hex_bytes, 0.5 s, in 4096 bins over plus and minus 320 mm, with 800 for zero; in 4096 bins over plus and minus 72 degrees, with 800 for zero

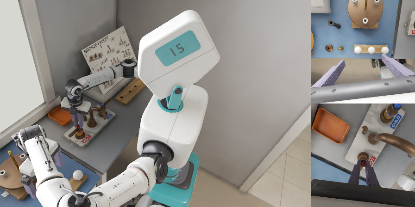R -266 977 796, 0 100 0, 99 0 -14, 16. L -283 856 426, 0 100 0, 33 0 95, 128. Base. Camera 1087, 10 69 72, 99 -14 0

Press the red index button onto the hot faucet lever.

7FB805819800800800FF2800800800800800800000800800800
